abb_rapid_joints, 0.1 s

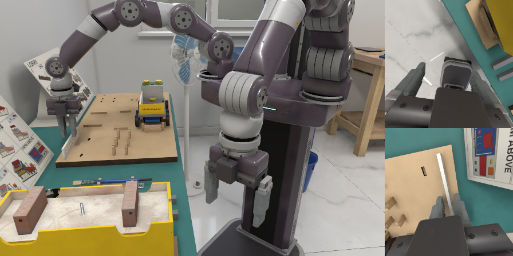R joints 34 55 14 63 0 48 -79, 491 -475 76, 0 0 -100, 71 -70 0, 22. L joints -1 36 25 75 0 44 1, 524 184 125, 0 0 -100, 0 -100 0, 94. Torso joints 717. Base. Camera 931 406 483, -72 -57 -40, -63 78 1
T_ROB_R: MoveAbsJ [33.7,54.8,14.1,63.2,0.1,47.5,-79.1], vmax, fine, tool0;
T_ROB_R: g_MoveTo 21.8;
T_ROB_L: MoveAbsJ [-0.5,35.6,24.7,75.3,0.0,44.4,0.5], vmax, fine, tool0;
T_ROB_L: g_MoveTo 94.0;
Set_torso [717.2];
Set_base [0.0,0.0,0.0];

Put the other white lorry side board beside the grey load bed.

T_ROB_R: MoveAbsJ [33.6,56.4,14.7,62.6,0.1,45.9,-79.1], vmax, fine, tool0;
